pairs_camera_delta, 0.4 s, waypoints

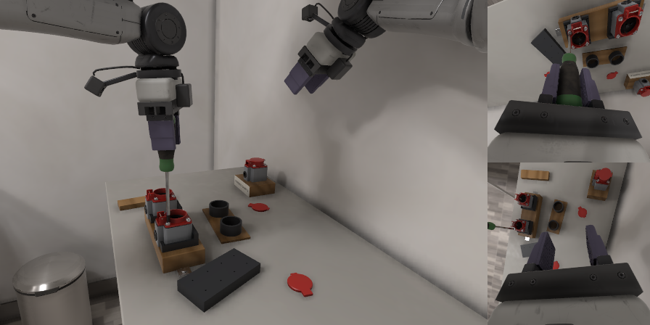R 120 -163 623, -51 55 66, 70 -19 69, 50. L -133 -38 521, 2 95 30, -1 -30 95, 29. Base. Camera 372, 4 -95 -30

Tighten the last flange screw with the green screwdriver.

R: position x=+0 y=+0 z=+0 | L: position x=+0 y=+3 z=+1 rotation rx=-1.5 ry=+25.3 rz=+8.0 grip=-29 | base forward=+0 left=+0 turn_left=+0.0
